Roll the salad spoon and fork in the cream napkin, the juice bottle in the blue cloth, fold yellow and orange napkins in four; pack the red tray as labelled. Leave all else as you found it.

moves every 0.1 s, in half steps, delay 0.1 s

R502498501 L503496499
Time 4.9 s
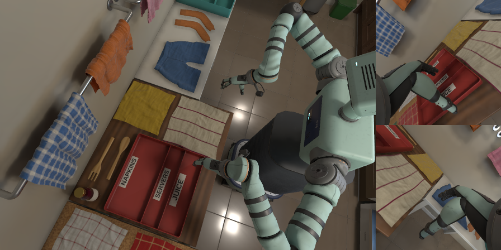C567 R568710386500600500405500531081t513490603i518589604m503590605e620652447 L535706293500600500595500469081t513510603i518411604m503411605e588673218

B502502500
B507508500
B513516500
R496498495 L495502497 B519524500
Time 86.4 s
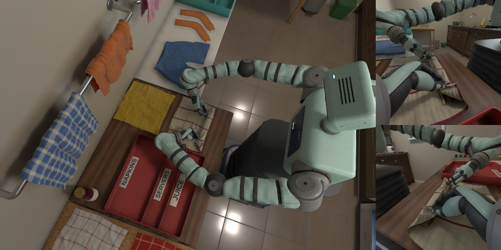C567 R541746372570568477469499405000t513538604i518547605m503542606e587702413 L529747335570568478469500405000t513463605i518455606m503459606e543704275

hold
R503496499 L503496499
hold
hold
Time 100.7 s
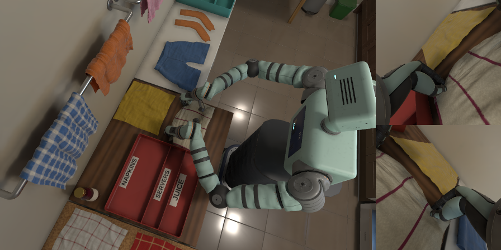C567 R514752386500600500405500531000t513531605i518543605m504542605e598712421 L497752341500600500595500470000t513469605i518456606m504456606e548715265

R500504500t500507500m500496500 L501504498t500493499i500505498m500505499
Rt501511496i499494498m500496498 Lt501484494i499509496m500506496
R503504499t503527488i497484493m501491495 L501502498t503472486i498517492m501510494
Rt505541477i496475485m501486491 Lt505463476i497523486m502514491
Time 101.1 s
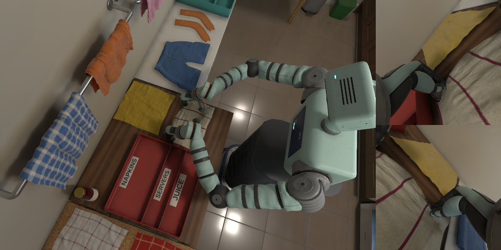C567 R513751385500600500405500531000t513532606i518541605m503540606e597712421 L497752341500600500595500470000t513465605i518460605m503460605e548715265

R502502501t506544475i495474483m502485491 L500502500
Rm503487491 L501502498t507467478i497523485
Lt507468479i497521487m502512493
hold
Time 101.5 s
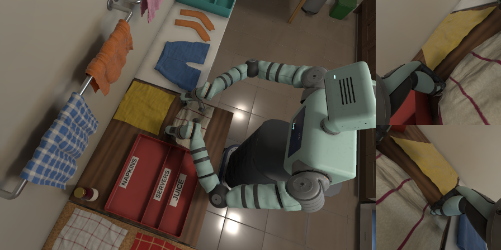C567 R513751385500600500405500531000t514535606i519542605m503539606e597712421 L497752342500600500595500469000t511461603i517463603m503461605e548715265

hold
L501502498t507467479
Li497520487
hold
Lm502513493
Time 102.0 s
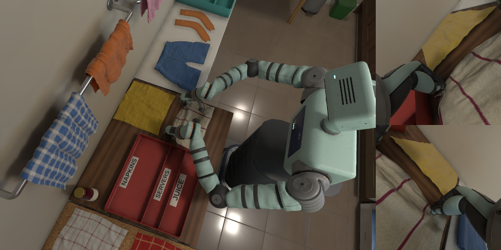C567 R513751385500600500405500531000t514537605i519542606m503539606e597712421 L497752341500600500595500470000t511461603i518463604m503461605e548715265

hold
hold
Lm502513492
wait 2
R503496502 L502496497
R506488502 L505488496
R506484502 L505484496
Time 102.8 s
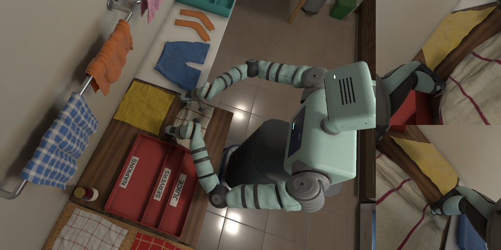C567 R513751385500600500405500531000t514537605i519542606m503539606e597712421 L497752341500600500595500469000t511461603i517464603m503461605e548715265

R506482499 L504482498
R506480499 L504480498i497521486
R506480499 L506480499
R504482498 L506480499
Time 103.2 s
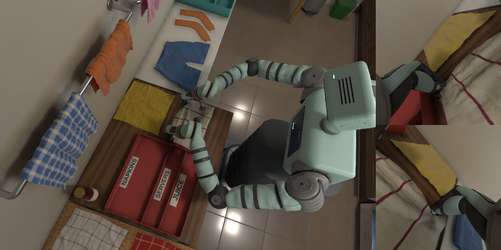C567 R514748386500600500405500531000t514537605i519542606m503539606e598711422 L497748341500600500595500470000t511458602i518463604m503462604e548714265

R504484498500498500500 L504482498
hold
R503494499 Lt501505502i500495502m500496501
hold
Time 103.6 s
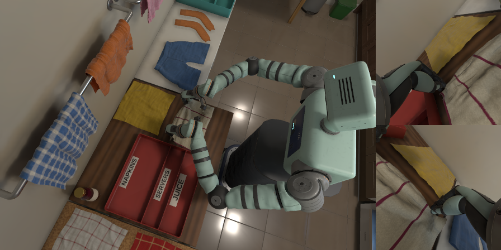C567 R515745385500600500405500530000t514537605i519542606m503539606e597710423 L498745341500600500595500470000t511458602i518463604m503462604e547714264

hold
Lt501496498i500504499m500499500
L503496499t501498498i500504498
Lt500501499i500502499m499499500
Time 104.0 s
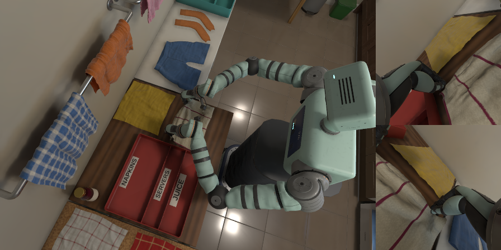C567 R515745385500600500405500530000t514537605i519542606m503539606e597710423 L498745341500600500595500470000t511459603i519458605m503460605e547714264

Lt500502500i501500500m499499501
Lm499498501
L504498498500502500500t500507501i501496501m499494502
L506498499t499517501i501487502m499485502
